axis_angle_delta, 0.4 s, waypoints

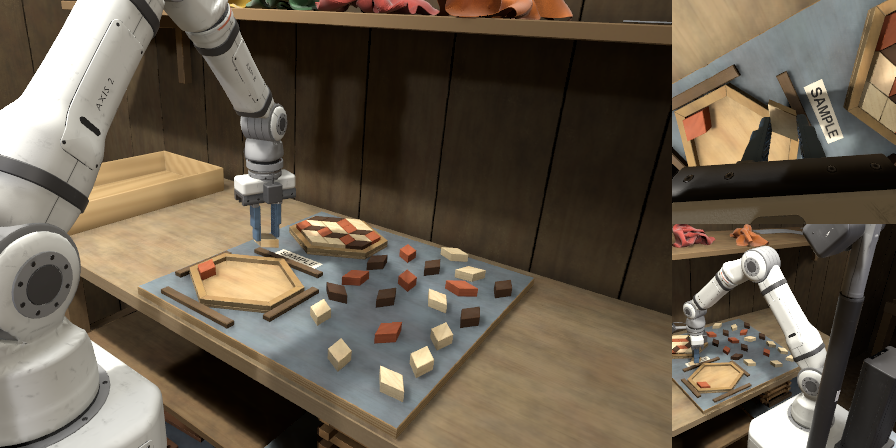R 583 143 83, 1 0 -100, 93 -36 1, 29. Base. Camera -115 -536 495, 75 55 -37, 60 -80 4

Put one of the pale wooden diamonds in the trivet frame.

position: -12.7 -3.0 -0.1; rotation: -0.02 0.09 -1.00 7.2; gripper: 0.0
base: 0.0 0.0 0.0
